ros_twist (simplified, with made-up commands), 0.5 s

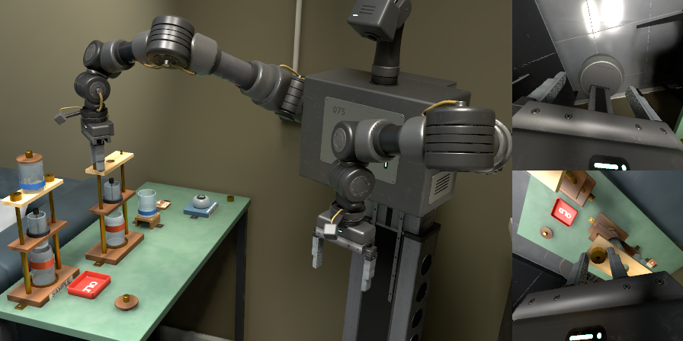R 469 -593 295, 0 0 -100, -28 -96 0, 35. L 365 130 234, 0 0 -100, 0 -100 0, 110. Base. Camera 1233 664 853, -69 -62 -37, -68 73 3

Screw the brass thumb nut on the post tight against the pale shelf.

right_twist: {linear: {x: 0.001, y: 0.000, z: -0.001}, angular: {x: -0.01, y: -0.01, z: 1.96}}
right_gripper: {position: 0.035}
left_twist: {linear: {x: 0.000, y: 0.000, z: 0.000}, angular: {x: 0.00, y: 0.00, z: 0.00}}
left_gripper: {position: 0.110}
cmd_vel: {linear: {x: 0.000, y: 0.000}, angular: {z: 0.000}}
